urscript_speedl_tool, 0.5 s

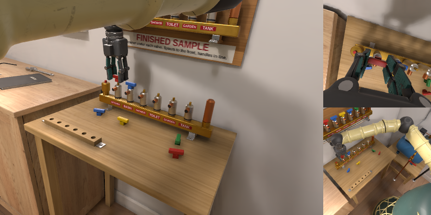R -159 218 778, 5 99 11, 88 0 -48, 45. Camera 1131, 4 40 91, 100 -9 0

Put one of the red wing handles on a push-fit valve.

speedl(in_tool([-0.003, 0.000, 0.020, 0.01, -0.01, 0.00]), a=5)
rq_move(174)
